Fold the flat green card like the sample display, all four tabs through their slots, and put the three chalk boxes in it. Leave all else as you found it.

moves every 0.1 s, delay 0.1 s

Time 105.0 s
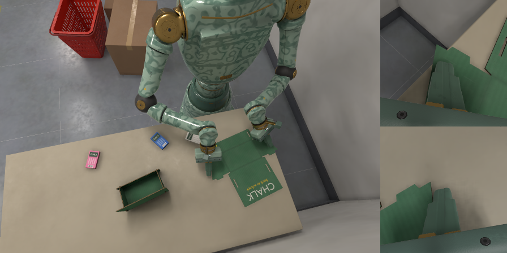C570 R526752282506570429400500492000e458708354 L602750317550570449429500430000e621721401

L522497510501499501500
R499500501 L529500514
L518504509
L501506501
R501500501 L491504496
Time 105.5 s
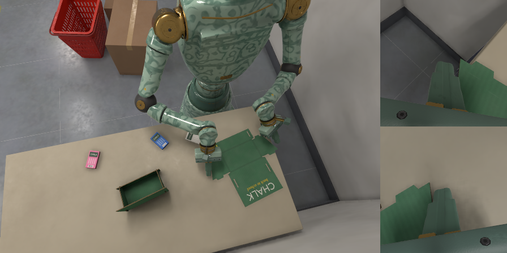C570 R526752283506571429400501492000e458709354 L611751322549572450429499429000e627721405

R503500502 L491501496
R506500503 L493500497
R507500504 L494499497
R505497502 L493496497
R501493500 L493492497
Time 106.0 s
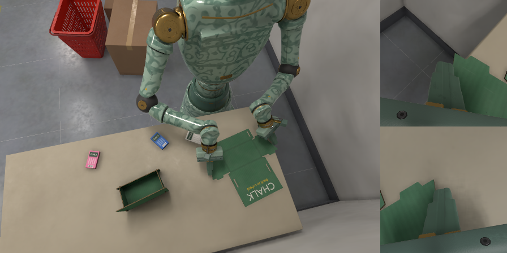C570 R528752284506571430400501492000e460709354 L608751320550571451430501429000e624721404

R501486500500499499500 L493485497499502501500e501498496
R505480503500497499500 L493480498499503501500
R510477505501494499500 L492477497500506501500
R512477506501492499500 L489477495500508501500
R512482506500492499500 L488482494500507501500
